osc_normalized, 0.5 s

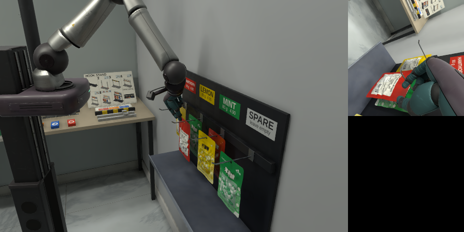R 521 -11 1157, 37 10 -93, -38 92 -5, 8, tips 15 30 124, 16 63 125, 6 44 74, -10 40 66, -21 39 60. Camera 438 -947 1522, 7 93 -36, 100 -8 0

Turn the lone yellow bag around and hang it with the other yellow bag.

[-0.075, 0.410, 0.000, -0.198, -0.061, 0.523, 0.83, 0.000, 0.000, 0.000, 0.000, 0.000, 0.000, 0.000, 0.000, 0.000, 0.000, 0.000, 0.000, 0.000, 0.000, 0.000]
